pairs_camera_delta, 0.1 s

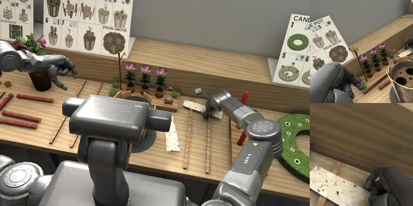R 245 34 1257, -26 61 75, 34 -67 66, 28, tips 16 17 108, 16 76 108, 6 43 74, -10 40 66, -21 40 59. L -297 -77 896, 33 66 67, -45 74 -50, 26, tips 15 -18 124, 15 -75 125, 7 -44 74, -10 -40 66, -22 -39 59. Base. Camera 1796, 6 -68 -73

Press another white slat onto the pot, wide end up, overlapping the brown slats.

R: position x=+1 y=+0 z=-1 grip=-15 thumb thumb_x=+0 thumb_y=+3 thumb_z=-2 index index_x=+0 index_y=-4 index_z=-2 middle middle_x=+0 middle_y=+0 middle_z=-3 ring ring_x=+0 ring_y=+0 ring_z=-2 little little_x=+0 little_y=+0 little_z=-3 | L: grip=+1 thumb thumb_x=+0 thumb_y=+0 thumb_z=+0 index index_x=+1 index_y=+1 index_z=+0 middle middle_x=+0 middle_y=+0 middle_z=+0 ring ring_x=+0 ring_y=+0 ring_z=+0 little little_x=+0 little_y=+0 little_z=+0 | base forward=+0 left=+0 turn_left=+0.0
